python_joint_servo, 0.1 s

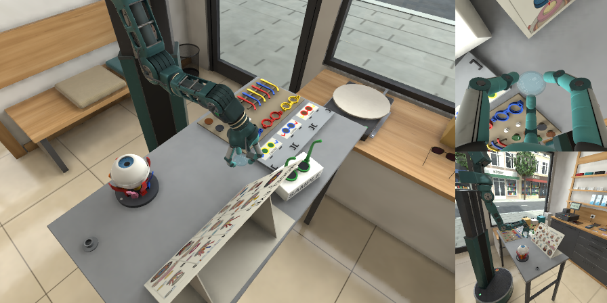R joints -46 13 86 16 -62 156, 369 333 62, 0 0 -100, -39 -92 0, 47, tips 0 -32 152, 28 16 152, -27 15 152. Torso joints 826. Base. Camera 941 240 759, -65 5 -75, 7 100 1
arm.servo_j([-0.795, 0.226, 1.507, 0.274, -1.085, 2.720])
arm.gripper.move(0.047)
arm.move_thumb(0.000, -0.032, 0.152)
arm.move_index(0.028, 0.016, 0.152)
arm.move_middle(-0.027, 0.015, 0.152)
torso.move(0.826)
base.move(0.000, 0.000, 0.000)

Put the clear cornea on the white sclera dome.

arm.servo_j([-0.755, 0.219, 1.584, 0.280, -1.165, 2.726])
arm.gripper.move(0.032)
arm.move_thumb(0.000, -0.024, 0.150)
arm.move_index(0.018, 0.010, 0.149)
arm.move_middle(-0.016, 0.009, 0.148)
